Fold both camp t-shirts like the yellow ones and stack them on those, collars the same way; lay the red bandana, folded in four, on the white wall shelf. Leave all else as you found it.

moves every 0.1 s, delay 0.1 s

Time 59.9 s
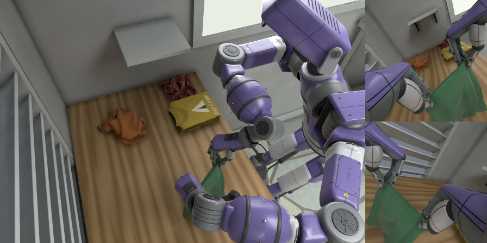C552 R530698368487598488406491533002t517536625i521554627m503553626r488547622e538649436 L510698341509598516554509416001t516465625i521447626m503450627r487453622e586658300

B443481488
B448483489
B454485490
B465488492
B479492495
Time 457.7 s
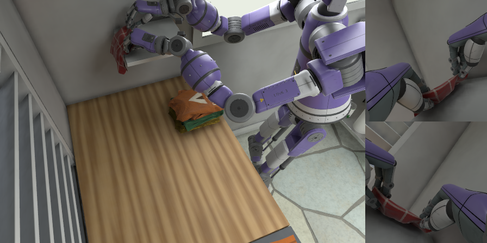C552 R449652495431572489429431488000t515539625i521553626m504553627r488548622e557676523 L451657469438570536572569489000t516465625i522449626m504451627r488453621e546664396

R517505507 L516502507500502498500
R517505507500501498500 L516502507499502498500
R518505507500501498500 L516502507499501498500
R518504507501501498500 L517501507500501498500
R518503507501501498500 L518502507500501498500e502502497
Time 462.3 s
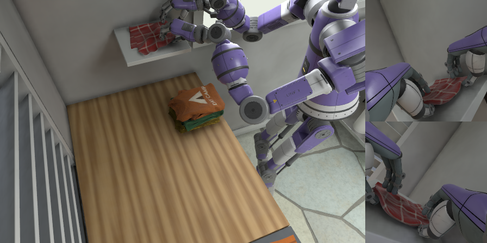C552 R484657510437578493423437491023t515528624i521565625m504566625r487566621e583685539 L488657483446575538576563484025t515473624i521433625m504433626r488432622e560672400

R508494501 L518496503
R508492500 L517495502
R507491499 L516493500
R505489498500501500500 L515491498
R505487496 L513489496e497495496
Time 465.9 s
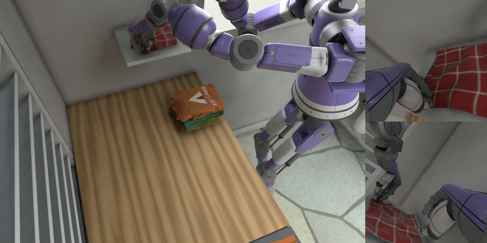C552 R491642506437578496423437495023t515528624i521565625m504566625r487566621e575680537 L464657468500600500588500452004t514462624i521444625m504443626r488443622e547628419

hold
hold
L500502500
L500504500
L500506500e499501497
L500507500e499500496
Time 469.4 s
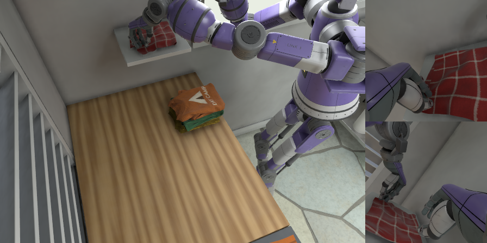C552 R491642506437578496422437495023t515528624i521565625m504566625r487566621e575680537 L462656472498600500584501446004t515462624i521444626m504443625r488443622e548622426

hold
hold
hold
hold
L499500500
hold
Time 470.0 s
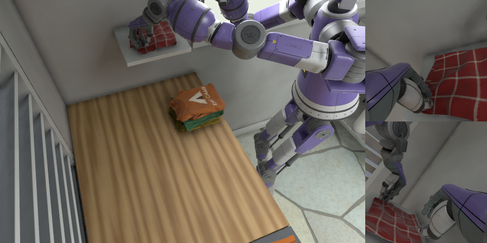C552 R491642506437578496422437495023t515528624i521565625m504566625r487566621e575680537 L462656472499600500584501446004t515462624i521444626m504443625r488443622e548622426

hold
hold
L503495498502498502500t500506500i500494500m500495500r500495500
L509490496503496505500t500511500i500489500m500489500r500490500
L515487492504494507500t500516500i500484500m500485500r500489499e495518449
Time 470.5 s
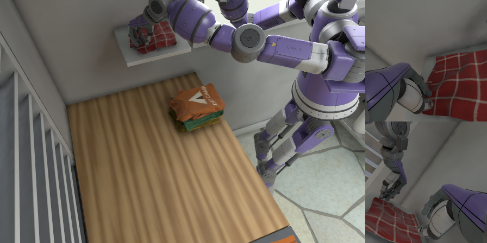C552 R491642506437578496422437495023t515528624i521565625m504566625r487566621e575680537 L464653471495600502586505449014t515468624i521438626m504438625r488438622e546626418

L521483492505493508500t500517500i500483500m500483500r500487500e499513451
L526482493505493509500t500518500i500483500m500483500r500484500
L530486493505493509500t500514500i500487500m500487500r500486500
L532486493505493510500m500493500r500489500
L533488494505494510500
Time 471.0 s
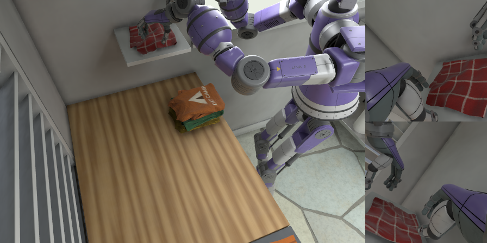C552 R491642506437578496422437495023t515528624i521565625m504566625r487566621e575680537 L475645467478597509589523461059t515490625i521416626m504416625r488418622e547632398

L535489495506494509500t500501500
L535491496506495508500
L536492497505496508500
L536494498505497507500e505505486
L535495499505497507500e505504488
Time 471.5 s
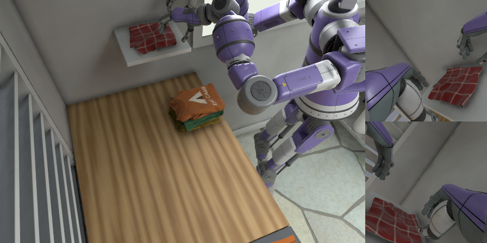C552 R491642506437578496422437495023t515528624i521565625m504566625r487566621e575680537 L496640465459590516586544474063t515492624i521414626m504415625r488414622e551638383

L535496499504497506500
L530497500504498505500
L522499500503499504500
L512500500
hold
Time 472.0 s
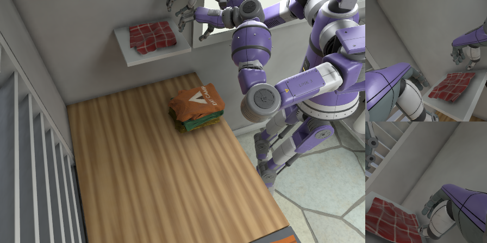C552 R491642506437578496422437495023t515528624i521565625m504566625r487566621e575680537 L509638464451585521582553480063t515492624i521414626m504415625r488414622e553641380

hold
hold
R501500498t500498500i500502500m500501500r500502500 L501500497t500502500i500498500m500498500r500498500
R503499495t500493500i500507500m500507500r500507500 L503501492t500508500i500492500m500492500r500492500
R505499491500501499500t500487500i500513500m500512500r500512500 L504502486500499500500t500513500i500487500m500487500r500487500
R506499489t500484500i500516500m500516500r500514500 L504502482t500516499i499487500m500484500r500485500
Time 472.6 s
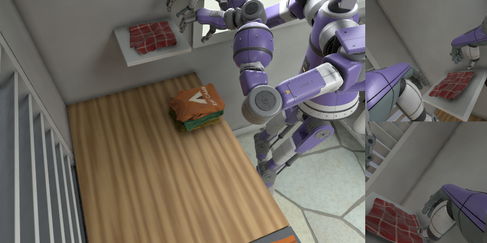C552 R492642504438578496422437496037t515521625i521573625m504573625r487574622e575680536 L510639461451585520583553480079t515500625i521406626m504407625r488406622e554642377

R506498489t500483500i500517500m500517500r500516500 L504503481500499499500t500512498i500490499m500487500r500487500
R506498489500500499500t500482500i500517500m500517500r500518500 L505503482499499499500i500493499
R506498489500501499500t500482500i500516500m500517500r500518500 L505502482499498499500e509498484
R506499488500501499500t500483498i500516499m500517500r500516500 L505502481e510498483
R506499488r500511500 L504502482500499499500i500499500e510499483
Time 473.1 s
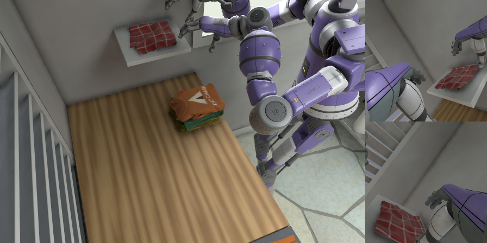C552 R495641498438579497421438497088t515495625i521598625m504598626r487599622e573680533 L512640452451585518584552482096t515512623i521395624m504394625r488393622e558642370

R507499488500500499500 L504503481500499499500
R507498489500501499500 L505502482500499500500
R506498489 L505502482500498500500
R506498489 L505503482500498499500
R506499488500500499500 L504502481
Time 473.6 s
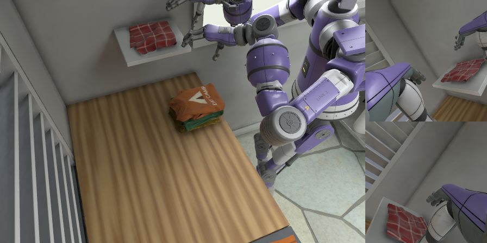C552 R499640491439580497421439497096t515488623i521606624m504606626r487607622e570679528 L515642441452586517585551484096t515512623i521394624m504394625r488393622e566642359

R506499489 L504502481500499499500
R506498489500501499500 L504503481
R506498489 L505502482500499500500
R506499489 L505502483499498500500
R505499491501500499500 L503502486
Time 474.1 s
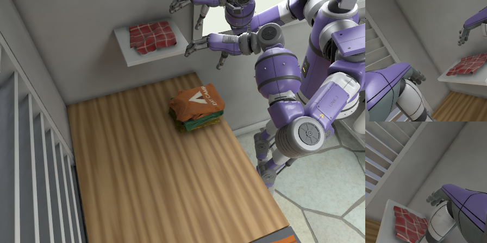C552 R502640485440580498420440498096t515488623i521606624m504606626r487607622e568679523 L518643431452586516585550486096t515512623i521394624m504394625r488393622e575642350

R503499494 L502502490500499499500
R502500496500500499500 L501501495
hold
L500500500
hold
hold
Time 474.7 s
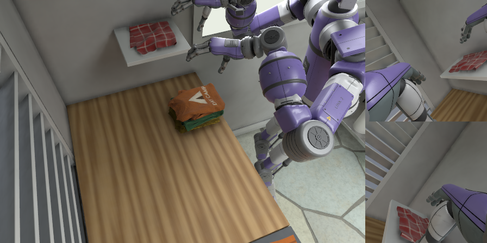C552 R503639483441581499419441498096t515488623i521606624m504606626r487607622e567678522 L518643428452587515586549487096t515512623i521394624m504394625r488393622e577642348

hold
B494500500
B481500500
B466501500
B454501500
B447500500
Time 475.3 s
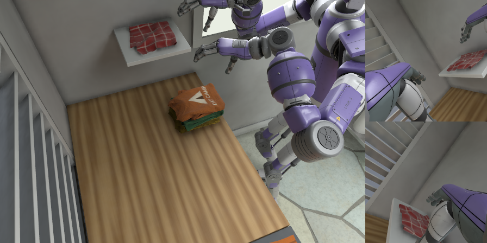C552 R512640483442581499419442498096t515488623i521606624m504606626r487607622e574678522 L527644428453587515586549487096t515512623i521394624m504394625r488393622e585642348

R502499500 B447500500
B454501500
B468501500
B484500500
hold
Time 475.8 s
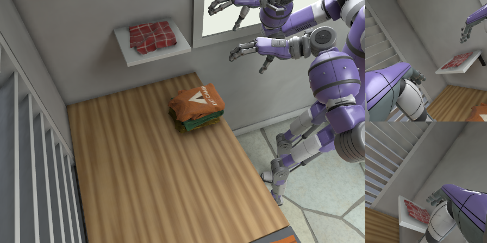C552 R539639482441581499419441498096t515488623i521606624m504606626r487607622e601678521 L554643427452586515586550487096t515512623i521394624m504394625r488393622e611642347

hold
hold
hold
hold
hold
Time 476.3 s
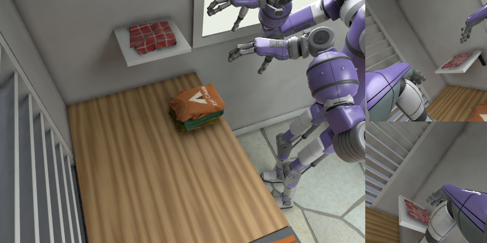C552 R537639483441581499419441498096t515488623i521606624m504606626r487607622e600678521 L552643427452587515586550487096t515512623i521394624m504394625r488393622e611642347

hold
hold
hold
hold
hold
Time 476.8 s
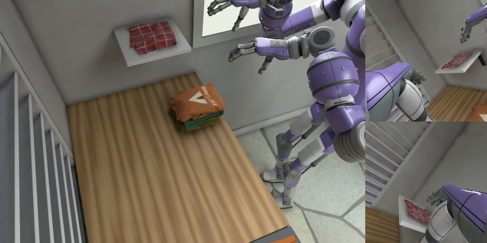C552 R537639483441581499419441498096t515488623i521606624m504606626r487607622e600678521 L552643427452587515586550487096t515512623i521394624m504394625r488393622e611642347

hold
hold
hold
hold
hold
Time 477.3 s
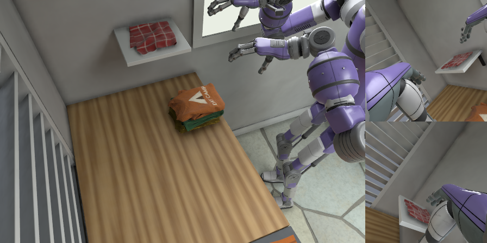C552 R537639483441581499419441498096t515488623i521606624m504606626r487607622e600678521 L552643427452587515586549487096t515512623i521394624m504394625r488393622e611642347

hold
hold
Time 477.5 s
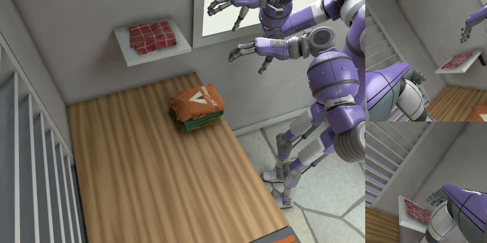C552 R537639483441581499419441498096t515488623i521606624m504606626r487607622e600678521 L552643427452587515586549487096t515512623i521394624m504394625r488393622e611642347

hold
hold
hold
hold
hold
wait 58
done
